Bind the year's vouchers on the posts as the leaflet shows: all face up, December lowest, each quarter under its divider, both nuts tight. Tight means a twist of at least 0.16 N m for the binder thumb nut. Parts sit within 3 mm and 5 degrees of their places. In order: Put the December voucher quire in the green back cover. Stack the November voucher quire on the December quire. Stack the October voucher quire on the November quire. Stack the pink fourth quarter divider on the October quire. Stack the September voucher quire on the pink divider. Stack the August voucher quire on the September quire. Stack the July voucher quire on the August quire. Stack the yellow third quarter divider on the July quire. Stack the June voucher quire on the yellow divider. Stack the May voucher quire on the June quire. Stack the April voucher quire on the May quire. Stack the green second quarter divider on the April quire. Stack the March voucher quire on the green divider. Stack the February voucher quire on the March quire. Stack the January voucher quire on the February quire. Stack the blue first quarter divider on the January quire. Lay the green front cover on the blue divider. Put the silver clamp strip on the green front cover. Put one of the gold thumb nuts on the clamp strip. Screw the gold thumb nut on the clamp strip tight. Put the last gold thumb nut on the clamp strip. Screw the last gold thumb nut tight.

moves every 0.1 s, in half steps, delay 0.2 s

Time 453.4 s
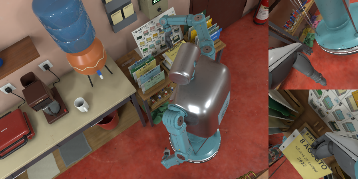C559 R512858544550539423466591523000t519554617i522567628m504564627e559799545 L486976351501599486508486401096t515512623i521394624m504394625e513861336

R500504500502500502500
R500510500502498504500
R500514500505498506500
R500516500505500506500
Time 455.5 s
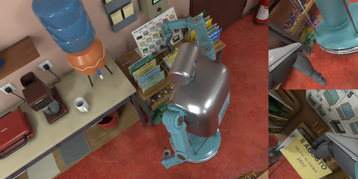C559 R512874544549543424462589526000t519554617i522568628m504564627e557804544 L486976351501599486508486401096t515512623i521394624m504394625e513861336

hold
hold
Rt499488503i500499500m500500501
Ri500499500m500500501
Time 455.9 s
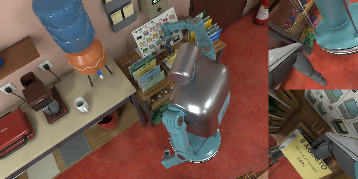C559 R512877544549543424462589526000t519554617i522568628m504564627e556805544 L486976351501599486508486401096t515512623i521394624m504394625e513861336

Rt500487503i500500499m500500499
Rt499487503i500501500m500500499
Rt498489502i500500501
Rt498494501i500499500
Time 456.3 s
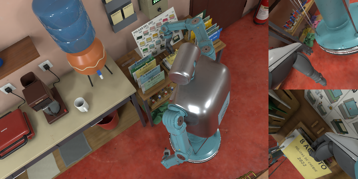C559 R512877544549543424462589526007t518543620i522567628m504564628e556805544 L486976351501599486508486401096t515512623i521394624m504394625e513861336

Rt499499501m500499500
Rt499501500
hold
hold
R497500506504500502500
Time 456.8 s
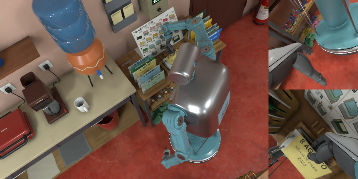C559 R512877544549543424462589526016t516535622i522568627m504565627e556805544 L486976351501599486508486401096t515512623i521394624m504394625e513861336

R493500511506500503500
R491500515509500505500
R490496517511500507500
R487466515517502512500
R487432513524502516500t500499500
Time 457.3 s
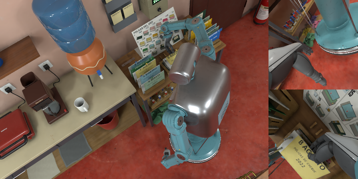C559 R511878546548547426460587529016t516535622i522568627m504565627e556805544 L486976351501599486508486401096t515512623i521394624m504394625e513861336

R486408501525504512500t499497502
R481400488522506504500t499496502
R474396478520510498500t499496502
R467400473520510498500t499497501e500462500
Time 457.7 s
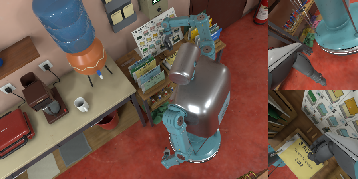C559 R508866548542562434453577543017t516534622i522567627m504564627e565798545 L486976351501599486508486401096t515512623i521394624m504394625e513861336

R457410466522510502500e482462502
R444420457525508506500
R429436450527506510500
R421450447527504514500
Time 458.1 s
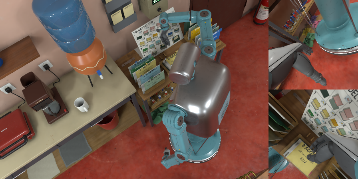C559 R500845543537573442456569558021t515530624i522567627m504564627e565790545 L486976351501599486508486401096t515512623i521394624m504394625e514861336

R416462443528500518500
R414470442528500520500
R412474442528500520500
R412474442530500519500
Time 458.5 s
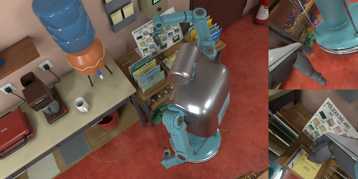C559 R484834533528586458453551572021t515530624i522567627m504564627e555785545 L486976351501599486508486401096t515512623i521394624m504394625e514861335

R414476440530500521500e419474473
R418478437530500521500e421470467
R428484436530500523500e422478463
R440492437532500523500e428486462
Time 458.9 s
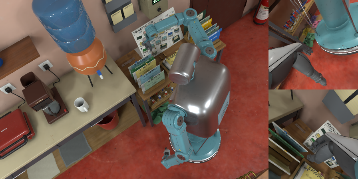C559 R465829521515596478447527581021t515530624i522567627m504564627e538780541 L486976351501599486508486401096t515512623i521394624m504394625e514861336

R464506437532500523500e441490465
R486514439532500521500e449492467
R499516450526500518500
R503514464517500512500
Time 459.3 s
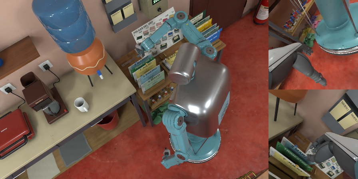C559 R451828508499600501445498584021t515530624i522567627m504564627e523776533 L486976351501599486508486401096t515512623i521394624m504394625e513861336

R502510482509500505500
R501504494
hold
R500500500500500500500
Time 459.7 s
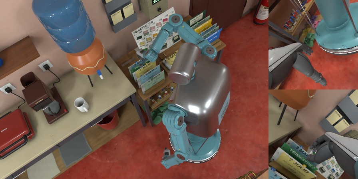C559 R451830501490598516446481582021t515530624i522567627m504564627e516776528 L486976351501599486508486401096t515512623i521394624m504394625e513861336

R500500500
R502504500t501503500i499491498m500494498
R504518498504500502500t501505500
R504534496509500505500t500505500
R503542494511498507500t500502499i500497499m500498499
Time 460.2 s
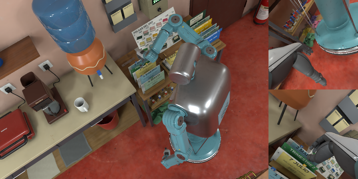C559 R451831501489598516446481582016t515531624i521562626m504561626e516777528 L486976351501599486508486401096t515512623i521394624m504394625e513861336

R505542493509500507500t500506498i500494498m500496499
R505540493509500505500t500501500i500499500m500499500
R504540496507500505500t500505499i500498499m500499499e485518489
R502536498504500504500t501509497i500495498m500498498
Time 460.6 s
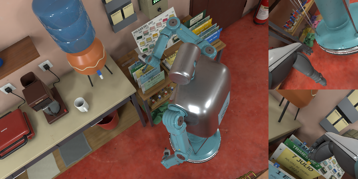C559 R452840500485596523447473580004t515537623i521555624m504557625e513781527 L486976351501599486508486401096t515512623i521394624m504394625e513861336

R502530498t500499501i500502501m500501501
R500526500
R500524500m500502501
R500522500
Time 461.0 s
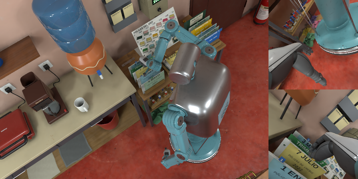C559 R453847499483595526447469579002t515539623i521555625m504557625e511785525 L486976351501599486508486401096t515512623i521394624m504394625e513861336

R500520500t500499500
R500518500
R500514500
R502514498
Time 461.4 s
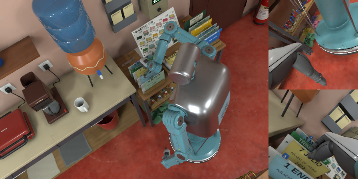C559 R452851499483595525448469579006t515536624i521557625m504558625e510788525 L486976351501599486508486401096t515512623i521394624m504394625e513861336

R504514496
hold
R502502498
R500500498
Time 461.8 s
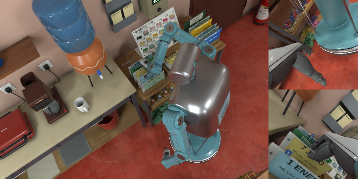C559 R453854499483595525448469579007t515536624i521558626m504558625e509790525 L486976351501599486508486401096t515512623i521394624m504394625e513861336

hold
hold
Rt501509498
Rt504520492
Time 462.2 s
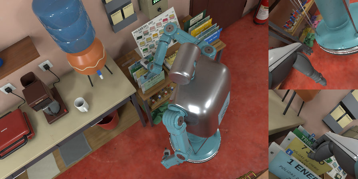C559 R453854498483595525448469579007t515536624i521558626m504558625e509791525 L486976351501599486508486401096t515512623i521394624m504394625e513861336

Rt504520491
Rt504520491
Rt503519489
Rt503519489
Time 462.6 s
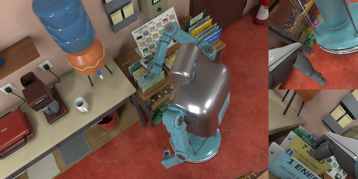C559 R453854498483595525447470579000t517547621i521561626m504561626e509791525 L486976351501599486508486401096t515512623i521394624m504394625e513861336

hold
Ri500494498
Rt503516491m501494498
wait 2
R502486498
R505470493e498478496
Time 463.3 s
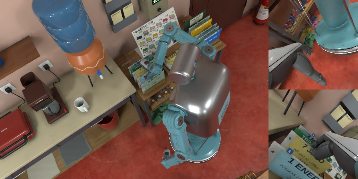C559 R453855498483595525447470579000t518550619i521563627m504563627e509791525 L486976351501599486508486401096t515512623i521394624m504394625e513861336

R505452491e500466496
R502438496e506448499
R495426509493500495500e521430506
R488422523485500487500e538434519
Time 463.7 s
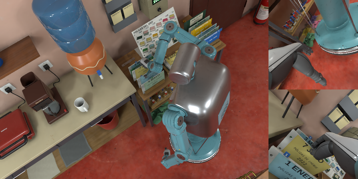C559 R454847497483595526447469579000t518551619i522564627m505564627e509787524 L486976351501599486508486401096t515512623i521394624m504394625e513861336

R481426536476502482500
R478432544470502481500m500495498
R476434548468500479500t501513493
R478436548468498479500
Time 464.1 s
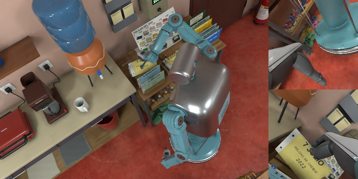C559 R451832502492599513446485583000t519552618i522566627m505562627e516775527 L486976351501599486508486401096t515512623i521394624m504394625e513861336

R488444547468500481500t501512493
R500458548468500481500i499490498
R523476548468500481500
R545496548470500479500
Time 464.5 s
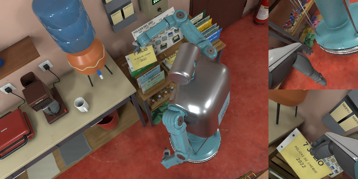C559 R449819511507599489446513583000t519553618i522566627m504563627e523771531 L486976351501599486508486401096t515512623i521394624m504394625e513861336

R567516546470500479500e551516531
R580530545470500481500e563522534
R586534544470500481500
R588536544470500479500
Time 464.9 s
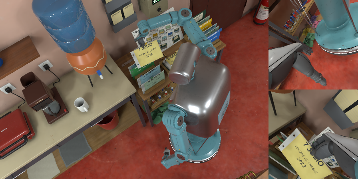C559 R460820520522592467449540577000t519553618i521566627m504563627e531774536 L486976351501599486508486401096t515512623i521394624m504394625e513861336

R588538544470500479500
R588538544470500479500
R590538544470500479500
R588542542470498481500
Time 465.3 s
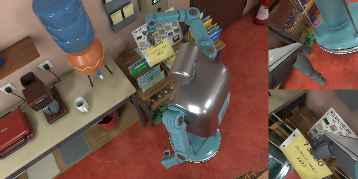C559 R479827529534578448457562565000t519553618i521566627m504563627e545781543 L486976351501599486508486401096t515512623i521394624m504394625e513861336

R584550540468496485500
R578558539467494487500
R572570538467492493500e530528503
R563578534468492497500
